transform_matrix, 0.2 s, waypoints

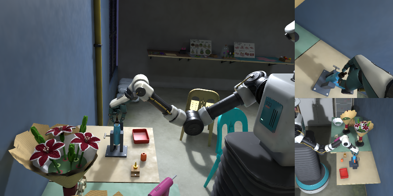R 629 -295 195, 0 1 -100, 99 -13 0, 12, tips 15 28 124, 15 66 126, 6 43 72, -10 40 66, -21 39 59. Base. Camera 602 582 697, -12 -91 -39, -99 10 7
matrix: 0.130 0.991 0.001 0.629 0.991 -0.130 0.006 -0.295 0.006 0.000 -1.000 0.195; gripper: 0.012; thumb: 0.015 0.028 0.124; index: 0.015 0.066 0.126; middle: 0.006 0.043 0.072; ring: -0.010 0.040 0.066; little: -0.021 0.039 0.059
base: 0.000 0.000 0.000

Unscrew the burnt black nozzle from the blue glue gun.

matrix: 0.632 0.775 -0.007 0.629 0.775 -0.632 -0.003 -0.295 -0.007 -0.004 -1.000 0.195; gripper: 0.011; thumb: 0.016 0.029 0.124; index: 0.015 0.065 0.126; middle: 0.006 0.043 0.074; ring: -0.010 0.040 0.065; little: -0.021 0.040 0.059
